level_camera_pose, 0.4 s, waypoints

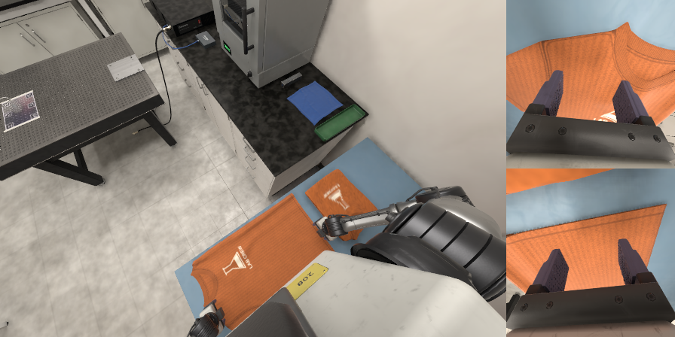R 349 912 20, 3 100 -5, 56 -6 -83, 71. L -160 913 -322, 3 100 -4, -56 5 83, 71. Base. Head -35 69. Camera 1009, 0 93 36, 100 0 0
R587728255503600495556494417071 L460728170503600496444505583071 B500500500 E500500

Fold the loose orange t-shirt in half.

R591730249500600500556500417071 L464731164500600501444499583071
